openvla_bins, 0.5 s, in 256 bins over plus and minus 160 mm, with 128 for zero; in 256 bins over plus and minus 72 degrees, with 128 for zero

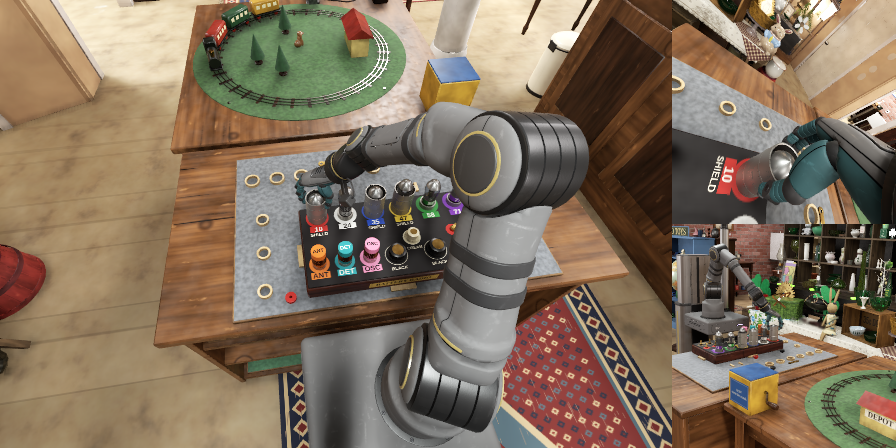R -47 -52 752, 0 55 83, -93 -30 20, 41, tips 13 11 105, 18 65 105, 4 65 105. Base. Head -9 56. Camera 725, 0 -56 -83

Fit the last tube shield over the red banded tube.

128 131 132 128 128 128 82 128 125 129 128 130 129 128 129 129 128 128 128 128 128
